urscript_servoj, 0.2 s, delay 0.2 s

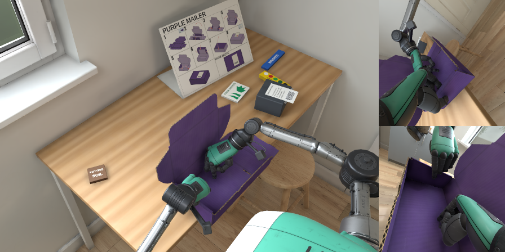R joints 119 61 -95 88 129 -62 -54, 613 -207 15, -1 14 -99, 30 94 13, 0, tips 21 44 80, 17 50 125, 6 44 75, -10 40 66, -22 38 60. L joints 91 20 -56 106 62 -80 -16, 560 -71 56, 34 5 -94, -14 99 0, 3, tips 16 -34 123, 16 -61 124, 6 -43 67, -10 -41 60, -22 -40 54. Torso joints 59. Base. Camera 95 283 1014, 55 -40 -73, -59 -81 0
servoj([2.0830, 1.0560, -1.6630, 1.5314, 2.2551, -1.0807, -0.9391]) # right
rq_move(255) # right
set_thumb([0.021, 0.044, 0.080]) # right
set_index([0.017, 0.050, 0.125]) # right
set_middle([0.006, 0.044, 0.075]) # right
set_ring([-0.010, 0.040, 0.066]) # right
set_little([-0.022, 0.038, 0.060]) # right
servoj([1.5948, 0.3441, -0.9721, 1.8432, 1.0868, -1.3956, -0.2719]) # left
rq_move(247) # left
set_thumb([0.016, -0.034, 0.123]) # left
set_index([0.016, -0.061, 0.124]) # left
set_middle([0.006, -0.043, 0.067]) # left
set_ring([-0.010, -0.041, 0.060]) # left
set_little([-0.022, -0.040, 0.054]) # left
set_torso([0.059])
set_base([0.000, 0.000, 0.0000])

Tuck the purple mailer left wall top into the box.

servoj([2.0777, 1.0499, -1.6650, 1.5247, 2.2531, -1.0775, -0.9421]) # right
set_index([0.014, 0.062, 0.127]) # right
servoj([1.5745, 0.3493, -0.9827, 1.8433, 1.0688, -1.3756, -0.2793]) # left
rq_move(255) # left
set_thumb([0.016, -0.042, 0.121]) # left
set_index([0.016, -0.054, 0.122]) # left
set_middle([0.006, -0.044, 0.067]) # left
set_little([-0.021, -0.040, 0.056]) # left
set_base([0.000, 0.000, -0.0002])
